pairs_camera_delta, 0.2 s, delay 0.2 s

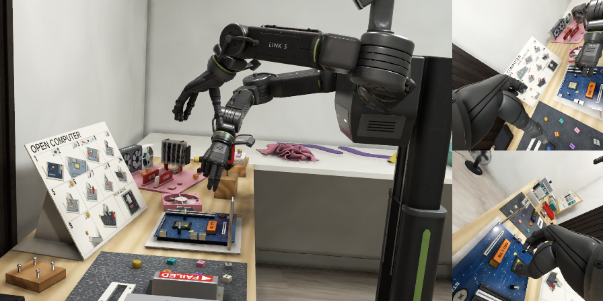R -34 96 1392, -25 95 17, -13 15 -98, 30, tips 13 17 104, 20 60 105, 5 59 105, -8 34 55, -18 33 50. L -55 -70 1133, -7 98 20, 84 17 -52, 81, tips 13 10 103, 18 -89 104, 3 -90 105, -11 -90 102, -24 -88 86. Base. Camera 513, 6 -98 -20

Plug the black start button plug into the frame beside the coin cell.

R: position x=-7 y=-93 z=+92 rotation rx=-1.6 ry=+19.2 rz=+1.6 grip=-7 thumb thumb_x=+0 thumb_y=+1 thumb_z=+0 middle middle_x=+0 middle_y=+1 middle_z=+1 ring ring_x=+0 ring_y=+0 ring_z=+1 little little_x=+1 little_y=-1 little_z=+0 | L: position x=-1 y=+1 z=+0 rotation rx=+0.0 ry=+0.0 rz=-0.1 | base forward=+0 left=+0 turn_left=+0.0
